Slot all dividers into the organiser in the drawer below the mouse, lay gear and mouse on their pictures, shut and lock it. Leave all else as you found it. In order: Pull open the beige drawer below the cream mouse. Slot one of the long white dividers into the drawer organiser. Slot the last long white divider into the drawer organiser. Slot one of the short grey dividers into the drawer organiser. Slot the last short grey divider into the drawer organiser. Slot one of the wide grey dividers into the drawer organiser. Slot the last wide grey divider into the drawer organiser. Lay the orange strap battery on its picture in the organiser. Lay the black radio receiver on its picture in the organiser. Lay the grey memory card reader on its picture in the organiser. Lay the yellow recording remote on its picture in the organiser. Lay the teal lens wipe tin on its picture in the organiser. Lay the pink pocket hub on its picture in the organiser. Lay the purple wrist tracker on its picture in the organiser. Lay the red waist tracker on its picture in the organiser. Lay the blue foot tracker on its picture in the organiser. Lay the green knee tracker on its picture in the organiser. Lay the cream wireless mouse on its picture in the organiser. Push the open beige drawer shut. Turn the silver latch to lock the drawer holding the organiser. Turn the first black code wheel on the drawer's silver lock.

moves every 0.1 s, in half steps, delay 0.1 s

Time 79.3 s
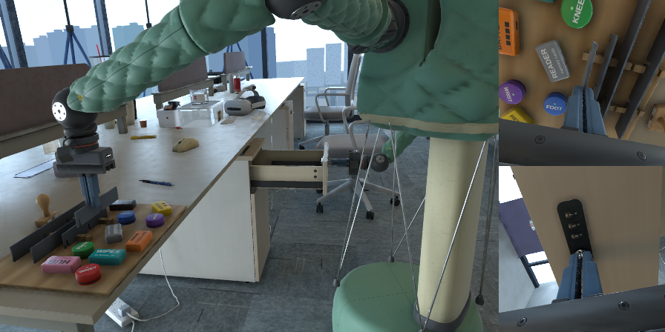C516 R590629684402500520500600500004e735551713 L412572448499600500402499520002e523468409

L588486622e512494496
L588496627e503496499
L587502624e492502504
L587504624e482504509
L587508624e475510511
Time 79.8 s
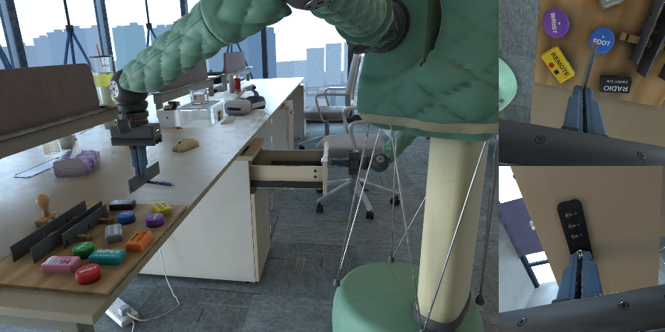C516 R590629684402500520500600500004e735552713 L433567478499600499402499520002e527466407

L586510626e463516517
L586514628e453524522
L584514627501500498500
L586516628
L585514625
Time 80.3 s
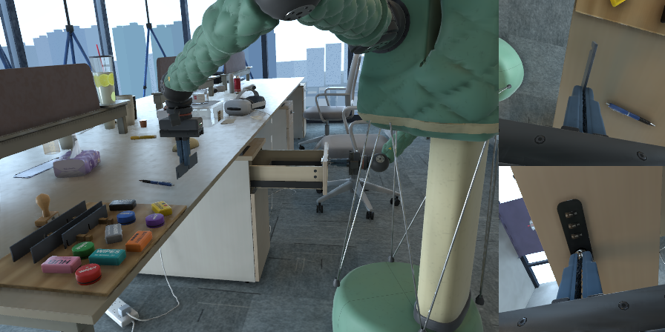C516 R590629684402500520500600500004e735552713 L457571513500600499402500520002e514472413

L585516625
L582516627
L581518624
L580520626
L583520629
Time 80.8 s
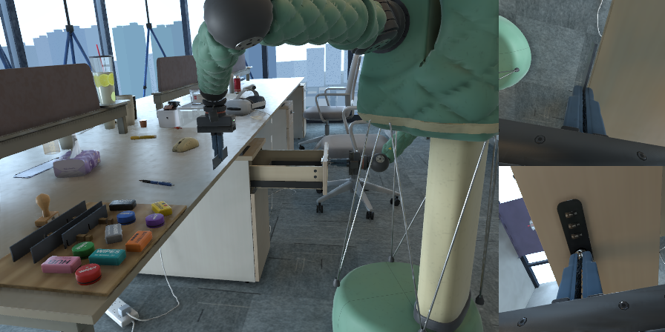C516 R590629684402500520500600500004e735552713 L477576545500600500402500520002e492485429

L582520627e399576612
L580522626
L578522625
L579524623
L579524623e430582658
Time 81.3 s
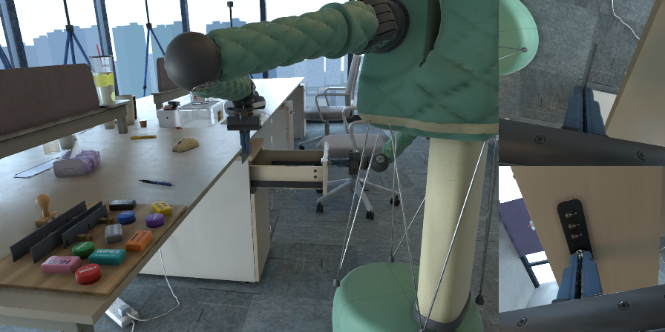C516 R590629684402500520500600500004e735552713 L498583578500600499402500520002e468505462

L581524629e438580671
L579524630e452578674
L578528627e467578673
L576530625e483574671
L575528622e495568665
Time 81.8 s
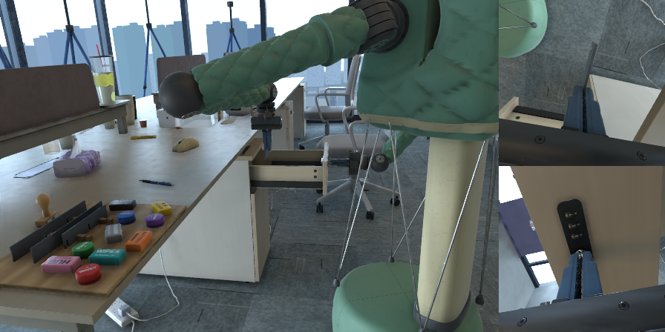C516 R590629684402500520500600500004e735551713 L518590611500600499402500520002e458525506

L576528625e507564667
L576532627e519560664
L573532623e529554653
L573534623e537550647
L574536624e546548646
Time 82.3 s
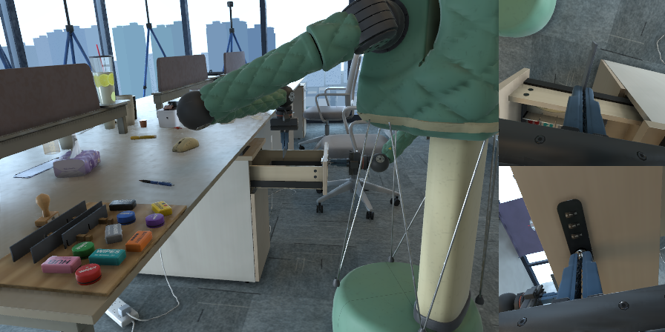C516 R590629684402500520500600500004e735551713 L535598640500600499402500520002e461538539

L571538623e553544638
L571540623e561540632
L570544625e567536628
L567546622e572532619
L564554618e579532611
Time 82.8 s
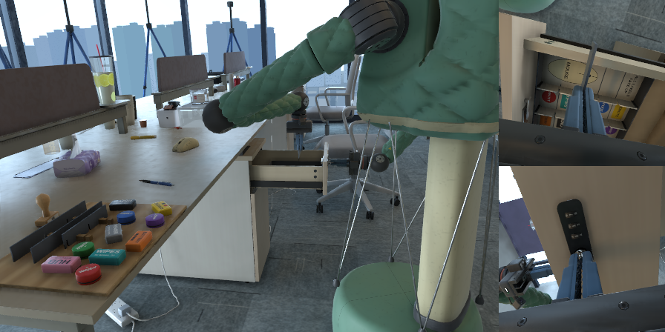C516 R590629684402500520500600500004e735552713 L555610676500600499402500520002e479550582

L560560611e580530601
L550568591
L533568564
L514556532
L501538509
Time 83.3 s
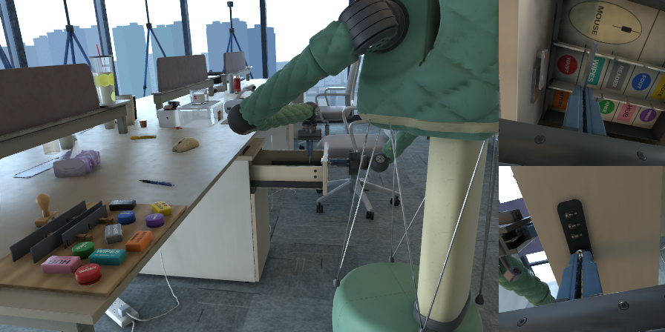C516 R590629684402500520500600500004e735552713 L568625699500600499402500520002e494556598

L494518498
hold
hold
hold
L501498496
L504500495
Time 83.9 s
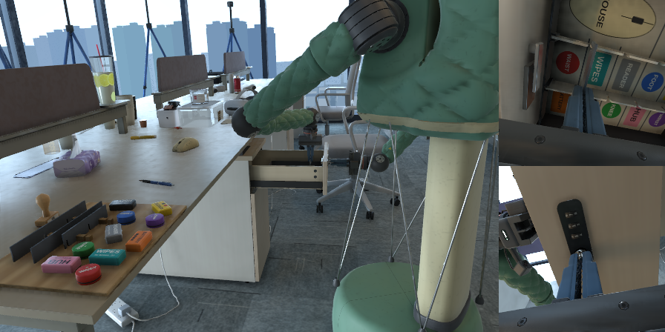C516 R590629684402500520500600500004e735552713 L568631700500600500402500520002e496558598

L504508495
L501518496
L501520498
L500518500
L499518502
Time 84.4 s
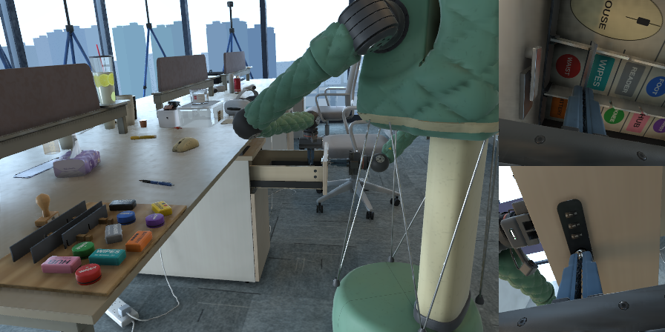C516 R590629684402500520500600500004e735552713 L569635700500600500402500520002e497560598

L500522500
L500528500
L501528498e511508504
L501520498
hold
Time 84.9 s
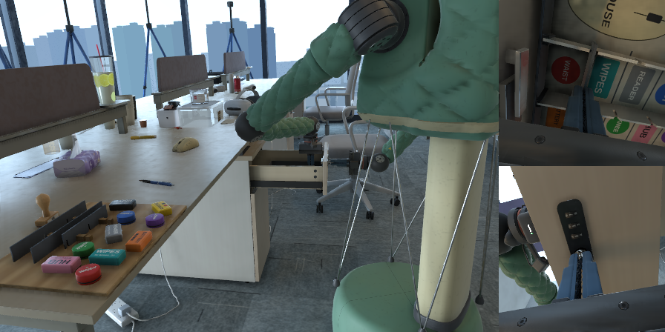C516 R590629684402500520500600500004e735552713 L569642700500600500402500520002e499562598

hold
L501500498500500500512
hold
hold
hold
L501492498
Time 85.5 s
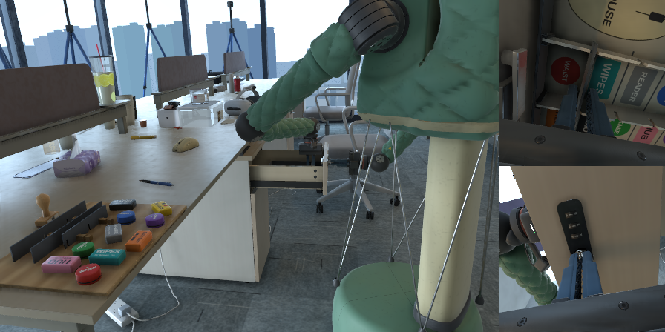C516 R590629684402500520500600500004e735552713 L569642700500600500402500520014e499563598

L499474497
L498452493
L485420474
L470402450e445462469
L450404418498500499500e427458442
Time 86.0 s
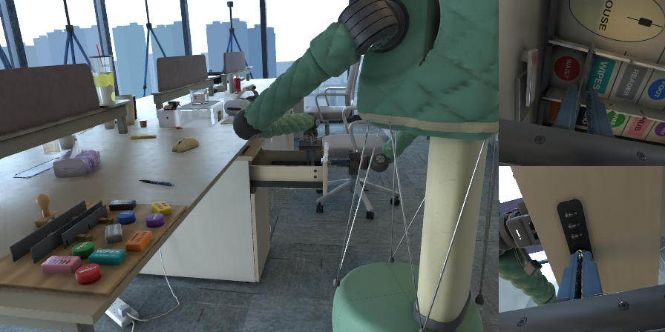C516 R590629684402500520500600500004e735551713 L567631697500600500402500520014e492557594

L441420394e422464419
L431432380496500501500e421466402
L429440377e427466396
L427444377e432462389
L427450377496500501500e438462382
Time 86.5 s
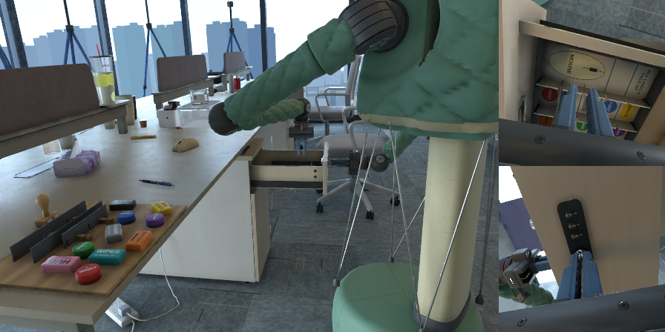C516 R590629684402500520500600500004e735551713 L551612670500600498402500520014e472548569

L426452374e443458375
L424454373e447454368
L424456375496500501500e455452365
L422456373e463448359
L426460374e472444356
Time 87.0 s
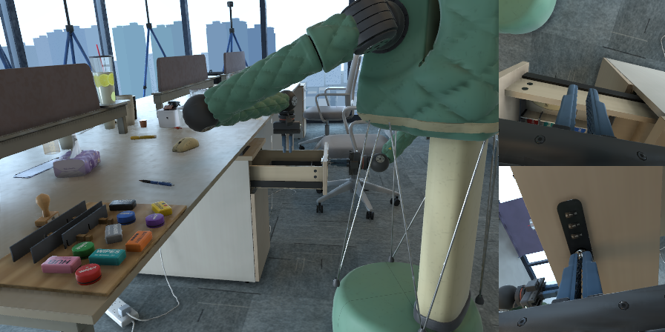C516 R590629684402500520500600500004e735551713 L534602642499600496402500520014e461539541

L424464373496500501500e482442353
L424464375e491438349
L424464375e504436349
L424466375497500501500e512432344
L424468373e526430346
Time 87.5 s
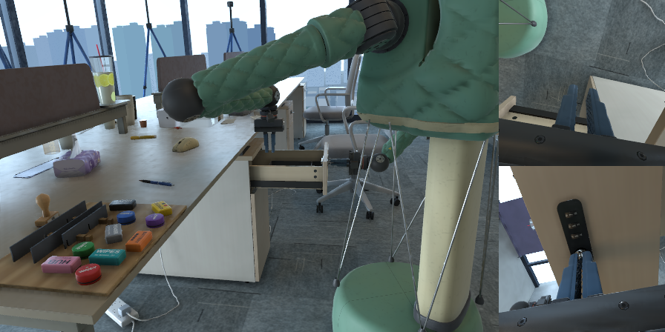C516 R590629684402500520500600500004e735551713 L512591606499600494402500520014e458519493

L426468376496500501500
L424468375
L422470375
L422472375497500501500
L423474377496500501500
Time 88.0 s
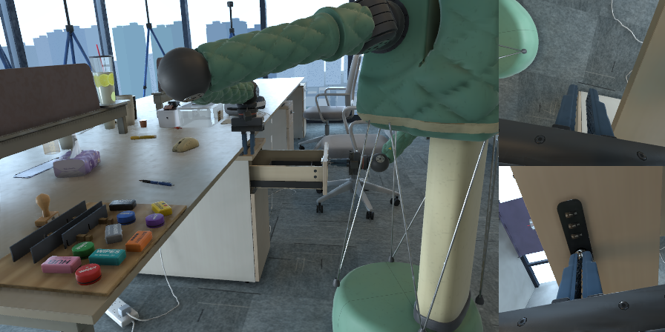C516 R590629684402500520500600500004e735551713 L492584574499600492402500520014e472501454

L420474374
L421474377497500501500
L420476374
L423476377497500501500
L421478377496500501500
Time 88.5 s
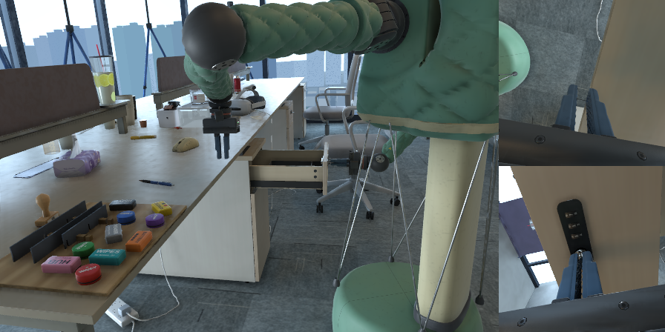C516 R590629684402500520500600500004e735551713 L471578542498600490402500520014e494484427

L419480376e573460438
L420480374497500501500e570466450
L422482379497500501500e560476459
L419482376
L417484375497500503500
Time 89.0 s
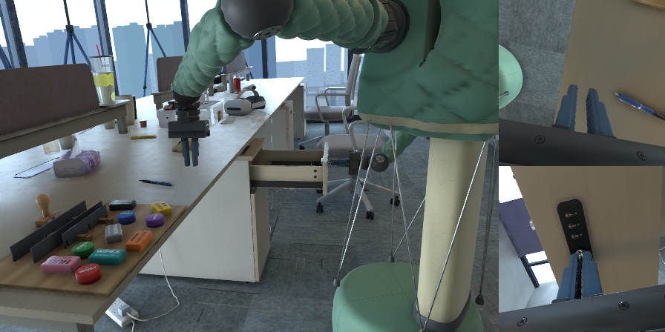C516 R590629684402500520500600500004e735552713 L450574510499599488402501520014e512474414

L421486378497500503500
L419488378e528490484
L418490380497500501500e515498492
L418494380496500501500e505500497
L415494377
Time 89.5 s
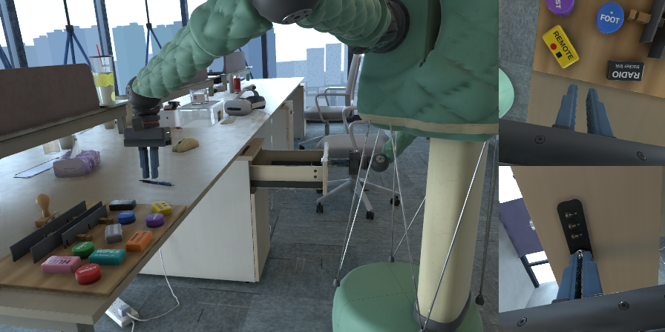C516 R590629684402500520500600500004e735552713 L431572482498599487402501520014e519471410

L414496378497500503500
L418500386497500503500e485508508
L427504397e480514510
L439504418497500501500e477516511
L456504441
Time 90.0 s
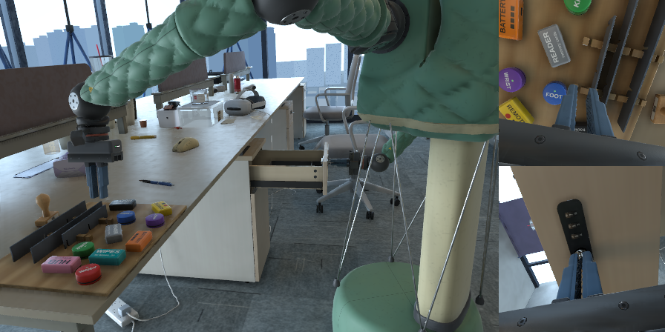C516 R590629684402500520500600500004e735552713 L409572452497599485402501520014e518471411

L475502466
L490500486
hold
hold
hold
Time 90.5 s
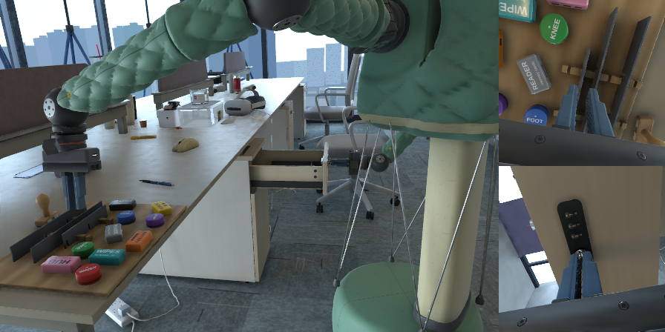C516 R590629684402500520500600500004e735551713 L403573443497599484402501520014e515473412

hold
hold
L505494504
hold
hold
hold
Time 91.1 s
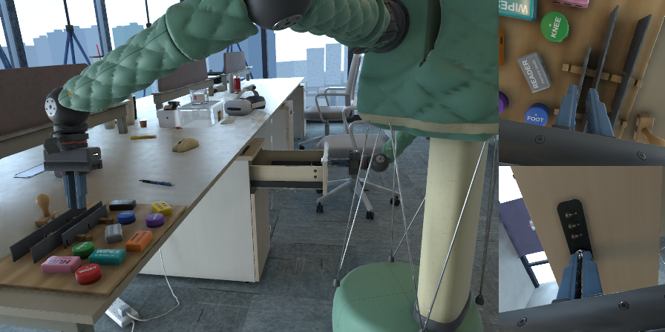C516 R590629684402500520500600500004e735551713 L403573443497599483402500520014e515473412

L504506501507500498500
L503518503515500499500
L501532503522500497500
L503540503522500497500
L501540503516500497500
L504534501
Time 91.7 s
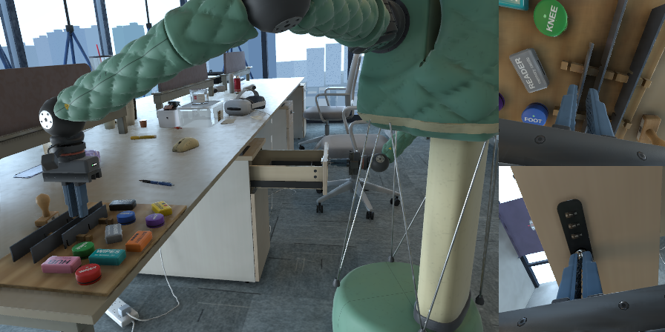C516 R590629684402500520500600500004e735551713 L403581444499600498402500520014e514474413

L502518501
L504504499
hold
hold
hold
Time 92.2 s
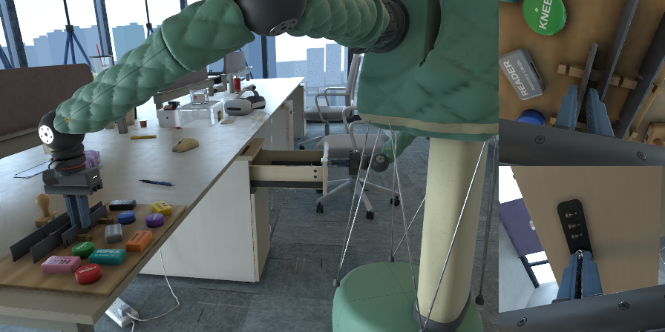C516 R590629684402500520500600500004e735551713 L403585444500600499402500520014e513475414

hold
L502496501500500500486
hold
hold
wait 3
L502484501
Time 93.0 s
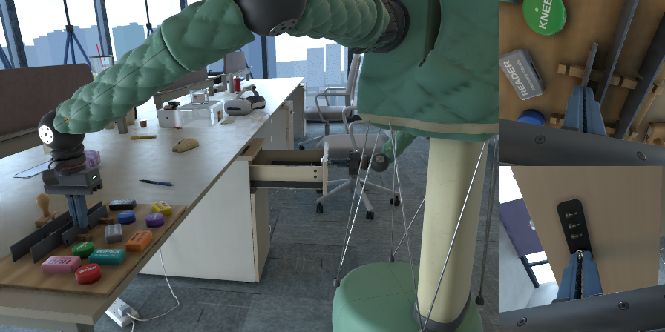C516 R590629684402500520500600500004e735551713 L403585444500600499402500520002e513475414

L502464501
L513438511
L532414532e536486480
L555416563e541486478
L576442593e538484481
